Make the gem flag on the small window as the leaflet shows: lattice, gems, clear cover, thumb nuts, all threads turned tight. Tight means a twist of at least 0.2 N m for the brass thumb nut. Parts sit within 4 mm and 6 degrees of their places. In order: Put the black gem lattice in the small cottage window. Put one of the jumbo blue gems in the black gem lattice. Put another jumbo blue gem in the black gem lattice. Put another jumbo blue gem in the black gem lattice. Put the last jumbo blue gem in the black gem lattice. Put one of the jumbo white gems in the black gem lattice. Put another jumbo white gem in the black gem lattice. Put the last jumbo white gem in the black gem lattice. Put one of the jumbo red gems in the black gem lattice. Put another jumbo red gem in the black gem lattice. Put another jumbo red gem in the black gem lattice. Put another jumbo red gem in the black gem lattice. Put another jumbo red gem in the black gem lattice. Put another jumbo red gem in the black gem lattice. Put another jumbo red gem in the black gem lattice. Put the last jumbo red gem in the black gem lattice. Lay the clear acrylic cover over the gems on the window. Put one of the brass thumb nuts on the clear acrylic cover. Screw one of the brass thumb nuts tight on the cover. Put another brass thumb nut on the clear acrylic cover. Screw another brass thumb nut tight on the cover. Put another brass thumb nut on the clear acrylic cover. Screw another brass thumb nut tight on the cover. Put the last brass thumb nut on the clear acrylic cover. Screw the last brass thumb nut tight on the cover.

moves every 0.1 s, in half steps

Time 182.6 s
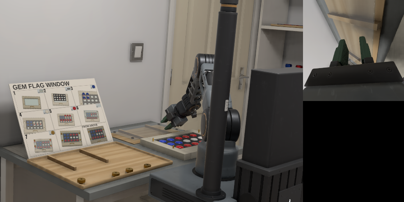C510 R527622787449569551549572451027e557539692

R494520506
R498516503
R497510505
R492504509
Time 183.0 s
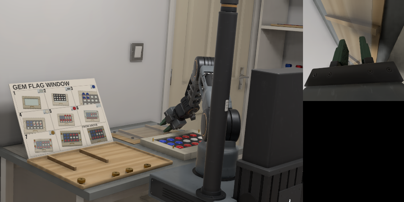C510 R526624789449569551549572451027e556542693

R488502511
R488500511
R496492507
R504486501
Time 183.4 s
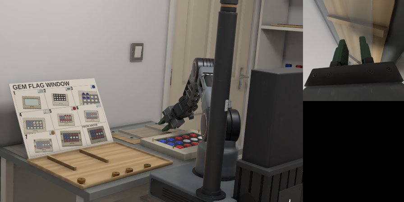C510 R525623790449569551549572451027e555543694

R521486494
R533496491
R532504492
R522512496
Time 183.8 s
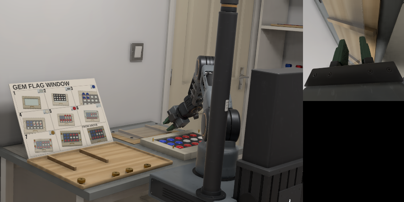C510 R530623789449569551549572451027e558541693

R510516499
R503516499
R494508506
R489504509
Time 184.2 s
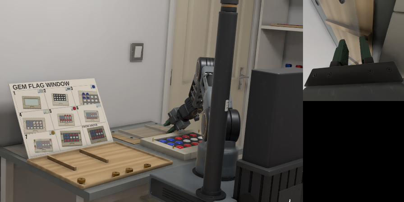C510 R530625789449569551549572451027e558542694

R486504514
R488504511
R490496508
R491486503500498500500
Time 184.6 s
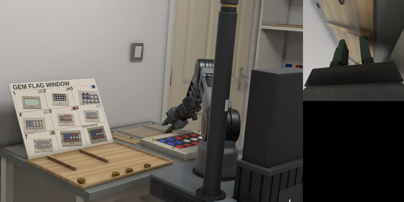C510 R528625791449570551549572451027e557544695

R487474498500494500500
R483468493500490500500
R483472493500490500500
R484478494500492500500
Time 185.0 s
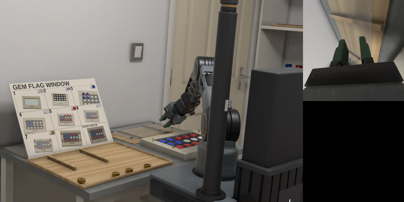C510 R525619790446570548552572454027e556542693

R491488496
hold
R500500500
hold
R500502500
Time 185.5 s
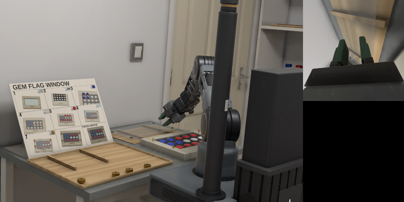C510 R524618790446570547553572455027e556541693

R497510505
R493520510
R492524509
R493522507499500502500
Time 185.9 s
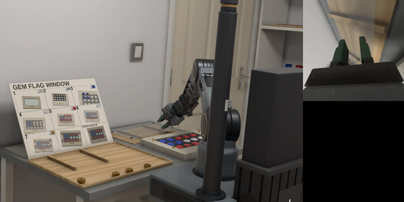C510 R523622791446570547553572455027e555544695

R497518505
R500518500
R506510494
R511504491
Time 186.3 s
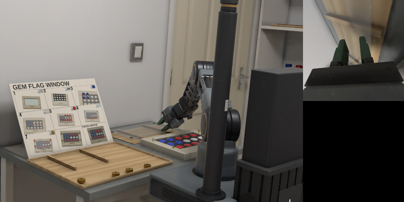C510 R523624791445569547552572455027e555546696

R515502488
R515502488
R513502487
R513500487
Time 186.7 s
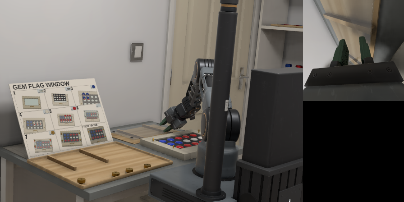C510 R526624789445569547552572454027e557544695

R508494491
R505484496498500496500
R509480494494504491500
R514480490489508488500
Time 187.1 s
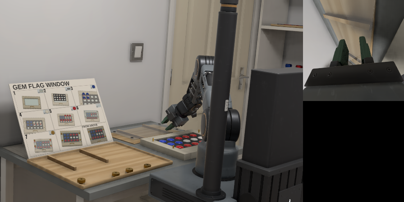C510 R528621787449573546554568451027e557541693

R513484487489508488500
R511490488491506489500
R507496493493504493500
hold
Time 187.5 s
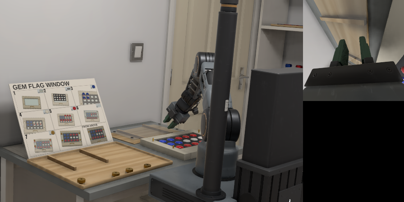C510 R530620785456579543556562445027e557537691

hold
hold
R502512497500500500493
R505526496500502500500
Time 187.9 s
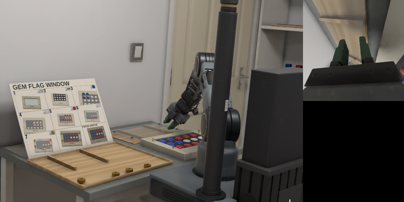C510 R531621785456579543556561445027e557537691

R505534496500504500500
R502534497
R497528501501502498500
R494520506
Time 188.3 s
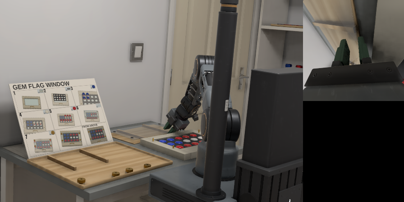C510 R531628785457579544555561444020e556540693

R494514506
R494514506
hold
hold
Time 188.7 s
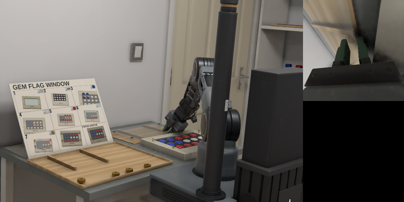C510 R530630786457579544555561444020e556542694

hold
R500500500500500500479
hold
hold
hold
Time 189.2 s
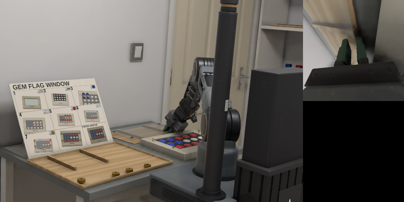C510 R530630786457579544555562444015e556542694

hold
R501504498
hold
hold
hold
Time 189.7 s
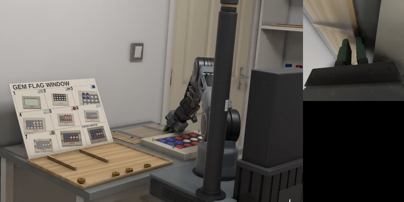C510 R530630786456578545555563445014e556542694

R502492497506500506500
R503482495512500515500
R503474495516500520500
R502470497519500522500
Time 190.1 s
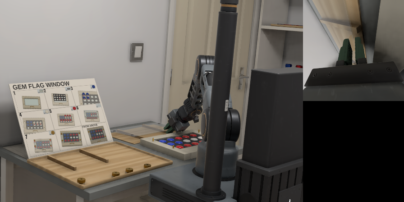C510 R530626785449569552548573451010e558540693

R500470500522502522500
R497468501523502523500
R495468504522500524500
R498466503521500523500
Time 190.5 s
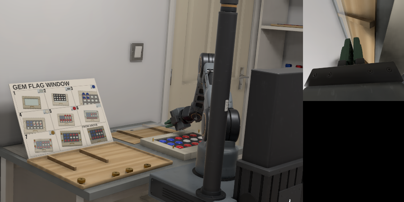C510 R530619786439548563534588466005e560538692

R506462494517500518500
R519460482513500513500
R533460469506500509500
R542464458504500505500
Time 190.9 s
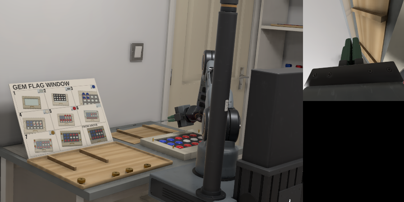C510 R534611782435535567524594475002e563534689

R554474447504500505500
R564484437506500506500
R569492433507502507500
R571494432508502510500
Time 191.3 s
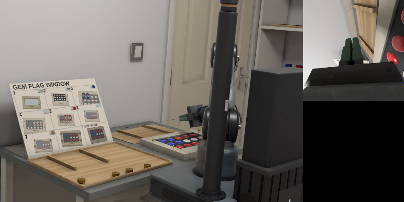C510 R546607769434530569521595478002e570526682

R571496432508502510500
R573496431508502510500
R571496429509502508500
R570498434507500507500
